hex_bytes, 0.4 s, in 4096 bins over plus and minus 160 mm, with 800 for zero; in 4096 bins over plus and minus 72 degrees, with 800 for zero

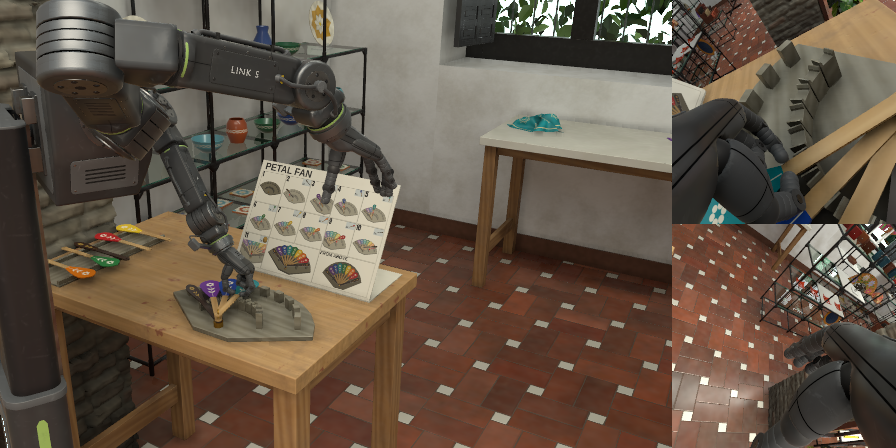R 33 340 1022, 0 100 0, 85 0 53, 81, tips 13 -10 103, 18 89 104, 3 90 105, -11 90 102, -24 88 86. L -220 765 1500, -6 98 -17, -97 -2 23, 4, tips 14 -27 91, 15 -49 92, 6 -38 52, -8 -36 47, -18 -35 43. Base. Camera 1639, 1 36 93, 100 -2 0

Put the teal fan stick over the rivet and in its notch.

8008008008008008000008008008008008008008008008008008008008008008007FB7FF806800800800E387FC83C8097F67B480480080781A8027F78117FE80D80D800800800
